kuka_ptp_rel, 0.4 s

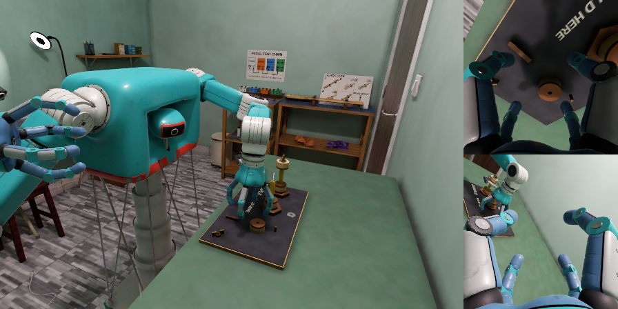R joints -16 41 74 128 130 -82 62, 237 -442 328, 72 69 -7, 69 -72 -1, 76, tips 0 -45 123, 44 0 123, 0 44 123, -44 0 123. L joints 84 1 -66 63 -103 90 164, 427 -115 66, -2 -6 -100, 4 100 -6, 85, tips 0 50 124, 49 0 123, 0 -49 124, -50 0 124. Torso joints 442. Base. Camera 603 -717 469, -33 87 -37, 93 37 3

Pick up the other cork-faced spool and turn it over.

L: PTP_REL {A1 0.62, A2 6.05, A3 -6.04, A4 17.19, A5 -11.54, A6 -7.79, A7 -9.06}
L: GRIP(76.6)
L: SET_thumb({thumb_x 0.0, thumb_y -2.0, thumb_z 0.1})
